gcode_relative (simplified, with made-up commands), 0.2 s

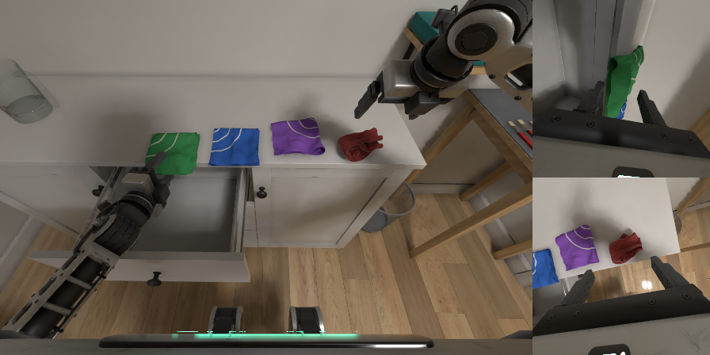R 476 -242 970, 43 -1 -91, -2 -100 0, 100. L 466 262 805, 97 -9 -24, 24 -3 97, 60. Base. Head 0 54. Camera 113 0 1251, 58 0 -81, 0 -100 0

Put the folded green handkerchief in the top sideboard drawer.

T2 G91 G1 X3.2 Y-0.3 Z-0.2
